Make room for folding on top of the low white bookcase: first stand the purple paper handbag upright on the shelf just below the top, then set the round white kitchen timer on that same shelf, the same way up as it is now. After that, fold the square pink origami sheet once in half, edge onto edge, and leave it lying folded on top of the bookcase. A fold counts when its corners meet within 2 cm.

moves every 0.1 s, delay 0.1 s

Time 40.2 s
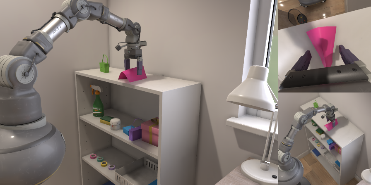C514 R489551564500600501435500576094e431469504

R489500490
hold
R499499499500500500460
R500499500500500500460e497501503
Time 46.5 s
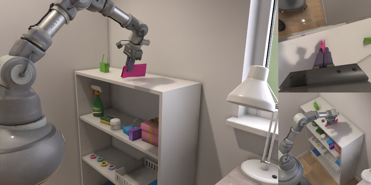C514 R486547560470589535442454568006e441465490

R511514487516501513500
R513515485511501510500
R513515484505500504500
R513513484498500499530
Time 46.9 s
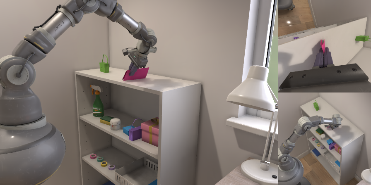C514 R490551555460579547449439560006e449468485

R512509485491500492500
R511505486485500487540
R510502488482500484540
R510502488480500483540
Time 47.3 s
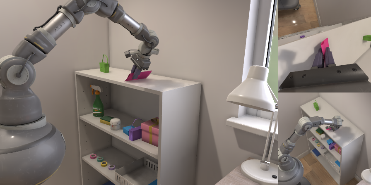C514 R493554551469588537443452567033e447467487

R510502488480500483535
R509501489480500483500
R507498492482500485500
R505495495485500487500
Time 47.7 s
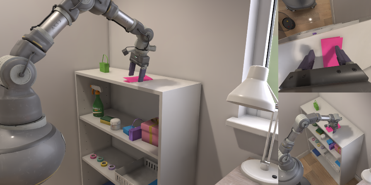C514 R496554547485597517437477574068e440466493

R507492498486500488500
R511491503487500488460
R522492515489500490460
R534495527494500493460
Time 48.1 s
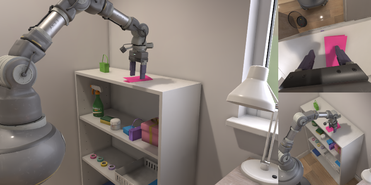C514 R500552548498600503435496576068e436467498

R542497536
R543499537500500498460
R535499531501500499472
R526500524
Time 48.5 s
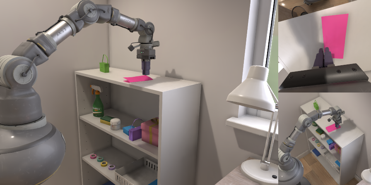C514 R512551559501600500435501576000e446483506

R516500514
R509500507
hold
hold
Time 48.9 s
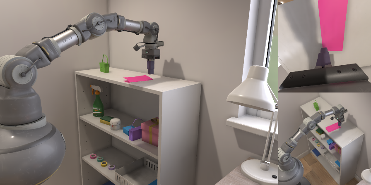C514 R516551562501600501435500576000e451491508

hold
hold
R499503500500504500500
R499508500499508501500
R499513500499510501500
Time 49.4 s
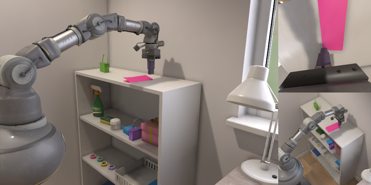C514 R516552562501600501438500578000e451491508

R499517500499509501500
R500519500
R499519500
R500515500
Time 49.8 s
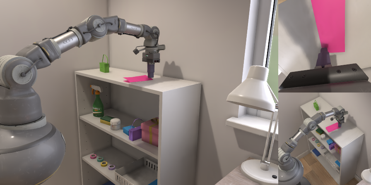C514 R516557562500600500444500583000e451493509

R500507500
R500494499
R499485499
R492480495
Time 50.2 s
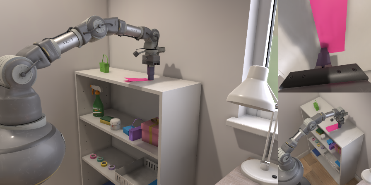C514 R516558562500600500444500583000e451493509

R484482490
R478490485
R476499484
R482511488
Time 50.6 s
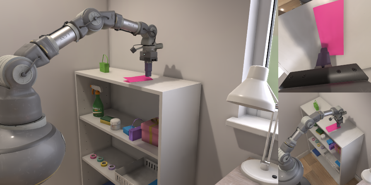C514 R511554559500600500444500583000e446483506

R490521493e491493502
R496520497
R499511499
R500495499
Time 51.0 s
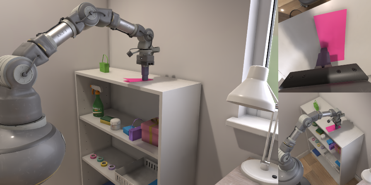C514 R508559557500600500444500583000e443481507

R498485499
R491480494
R481482488
R473490482
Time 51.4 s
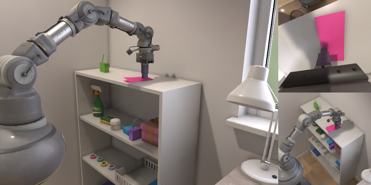C514 R506555556500600500444500583000e441477505

R471500481
R479512486
R488521491
R496519497
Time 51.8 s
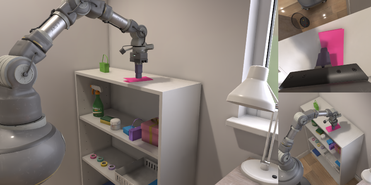C514 R499556551501600500444500583000e435470502

R499511499
R500495500
R498485499
R492480495
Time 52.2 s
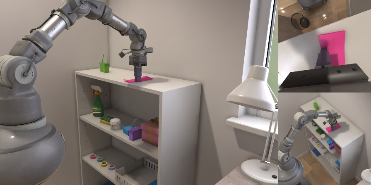C514 R499558551500600500444500583000e436470502

R485482490
R478491485
R477500484
R483512488
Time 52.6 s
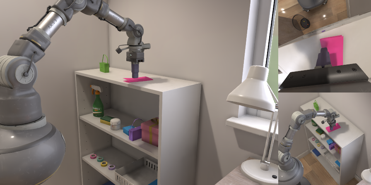C514 R494554547501600500444500583000e431464499

R490521493
R496520497
hold
hold
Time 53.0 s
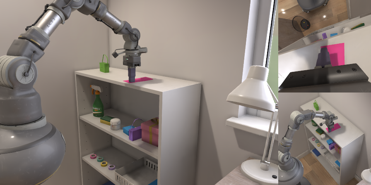C514 R491559545500600500444500583000e430464499

hold
hold
R499488501
R496474504500500500526
R487461515
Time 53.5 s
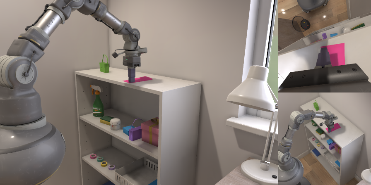C514 R491557546500600500444500583000e430463498

R475457526500500500540
R464461537500500500540
R457466544500500501540
R455470546500500501540
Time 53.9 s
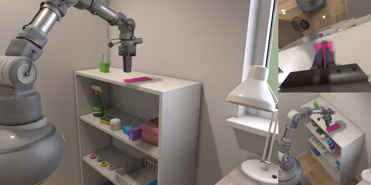C514 R483545554500600500444500583023e426461498

R456473545500500501540
R463478538500500500540
R472483528500500500522
R483490517
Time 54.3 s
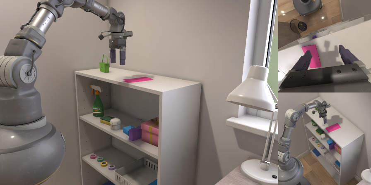C514 R470537567500600500444500583094e420461501

R491495509
hold
hold
hold
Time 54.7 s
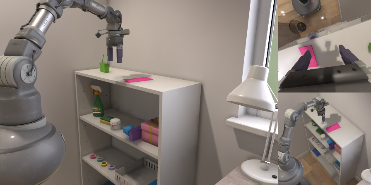C514 R467535571500600500444500583094e418462503

hold
hold
hold
hold
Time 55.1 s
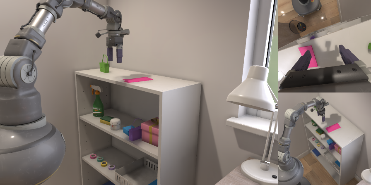C514 R467535571500600500444500583094e418462503

hold
hold
hold
hold
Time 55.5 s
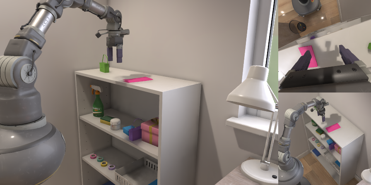C514 R467535571500600500444500583094e418462503

done
